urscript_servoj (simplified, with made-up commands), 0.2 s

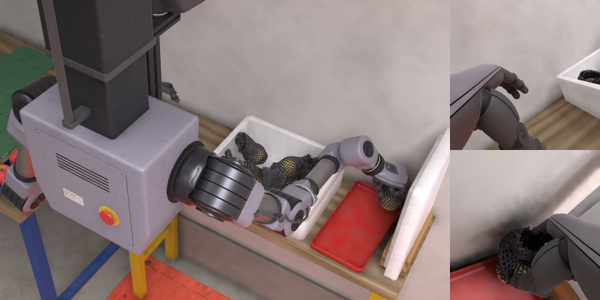R joints 35 5 52 -34 -62 64, 657 -416 72, 9 -9 -99, 56 -82 12, 34, tips 15 23 125, 23 71 125, 5 72 125, -11 40 65, -27 37 59. L joints -7 20 130 35 -58 3, 479 240 193, 34 -32 -88, -88 21 -42, 82, tips 15 2 124, 25 -95 126, 5 -95 125, -11 -40 66, -27 -38 59. Torso joints 518. Base. Camera -654 -622 1376, 63 36 -69, 52 -85 3
right: servoj([0.6164, 0.0884, 0.9070, -0.5866, -1.0799, 1.1099])
right: rq_move(165)
right: set_thumb([0.015, 0.023, 0.125])
right: set_index([0.023, 0.071, 0.125])
right: set_middle([0.005, 0.072, 0.125])
right: set_ring([-0.011, 0.040, 0.065])
right: set_little([-0.027, 0.037, 0.059])
left: servoj([-0.1293, 0.3575, 2.2722, 0.6051, -1.0070, 0.0567])
left: rq_move(37)
left: set_thumb([0.015, 0.002, 0.124])
left: set_index([0.025, -0.095, 0.126])
left: set_middle([0.005, -0.095, 0.125])
left: set_ring([-0.011, -0.040, 0.066])
left: set_little([-0.027, -0.038, 0.059])
set_torso([0.518])
set_base([0.000, 0.000, 0.0000])

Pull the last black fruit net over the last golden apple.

right: servoj([0.6211, 0.0886, 0.8650, -0.5967, -1.0491, 1.1324])
right: rq_move(123)
right: set_thumb([0.015, 0.016, 0.125])
right: set_index([0.024, 0.081, 0.124])
right: set_middle([0.005, 0.082, 0.124])
left: servoj([-0.1304, 0.3599, 2.2732, 0.6054, -1.0069, 0.0584])
left: rq_move(38)
left: set_index([0.025, -0.095, 0.125])
